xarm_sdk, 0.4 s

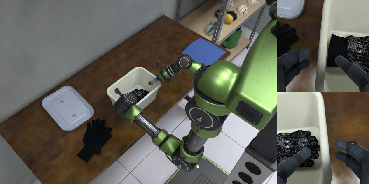R 547 -77 112, 57 4 -82, -1 -100 -5, 44, tips 0 -31 146, 12 30 147, -12 29 146. L 547 177 112, 48 -3 -88, 1 -100 4, 44, tips 0 31 145, 12 -30 146, -12 -30 146. Camera -101 737 1303, 43 -45 -78, -72 -69 1
right.set_servo_cartesian([547.0, -77.1, 112.5, -176.4, -34.7, -2.6])
right.set_gripper_position(294)
right.move_thumb(0.0, -31.0, 145.6)
right.move_index(11.5, 29.9, 146.5)
right.move_middle(-11.5, 29.3, 146.3)
left.set_servo_cartesian([547.1, 177.4, 112.3, 177.1, -28.3, 1.9])
left.set_gripper_position(294)
left.move_thumb(0.0, 31.1, 145.4)
left.move_index(11.5, -29.5, 146.3)
left.move_middle(-11.5, -29.8, 146.4)

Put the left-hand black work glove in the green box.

right.set_servo_cartesian([547.2, -77.0, 155.0, -176.4, -34.7, -2.6])
right.move_thumb(0.0, -30.6, 145.7)
right.move_index(11.5, 30.6, 146.4)
right.move_middle(-11.5, 28.8, 146.4)
left.set_servo_cartesian([547.3, 177.6, 154.8, 177.1, -28.4, 1.9])
left.set_gripper_position(298)
left.move_thumb(0.0, 31.2, 145.4)
left.move_index(11.5, -29.7, 146.3)
left.move_middle(-11.5, -30.0, 146.7)
